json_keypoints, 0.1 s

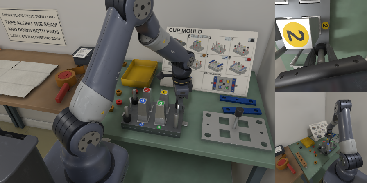R 431 -246 56, 0 0 -100, 97 26 -1, 32. Base. Camera -297 -297 681, 76 24 -61, 27 -96 -5
{"arm": {"points": [431.3, -245.6, 176.3, 405.7, -252.7, 56.4, 455.9, -239.4, 56.2]}, "base": [0.0, 0.0, 0.000]}

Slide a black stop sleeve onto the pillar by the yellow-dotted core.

{"arm": {"points": [431.1, -245.3, 168.8, 420.9, -248.3, 48.8, 440.2, -243.2, 48.7]}}
